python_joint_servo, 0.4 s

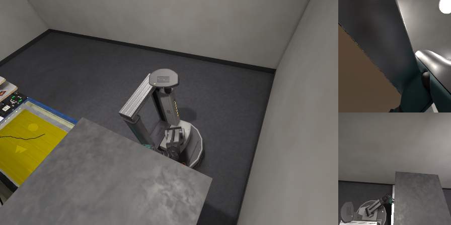R joints 59 134 25 50 58 -80, 119 -423 1037, -53 -79 32, -21 49 85, 24, tips -1 6 122, 21 43 117, 4 46 122, -12 60 119, -28 92 103. Torso joints 23. Camera 521 -560 1871, -38 45 -81, 87 46 -16
arm.servo_j([1.035, 2.338, 0.025, 0.866, 1.005, -1.398])
arm.gripper.move(0.024)
arm.move_thumb(-0.001, 0.006, 0.122)
arm.move_index(0.021, 0.043, 0.117)
arm.move_middle(0.004, 0.046, 0.122)
arm.move_ring(-0.012, 0.060, 0.119)
arm.move_little(-0.028, 0.092, 0.103)
torso.move(0.023)

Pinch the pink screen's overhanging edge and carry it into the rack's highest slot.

arm.servo_j([1.026, 2.366, 0.013, 0.872, 1.002, -1.390])
arm.gripper.move(0.009)
arm.move_thumb(0.015, 0.037, 0.121)
arm.move_index(0.020, 0.035, 0.113)
arm.move_middle(0.005, 0.037, 0.117)
arm.move_ring(-0.012, 0.058, 0.118)
arm.move_little(-0.028, 0.093, 0.103)
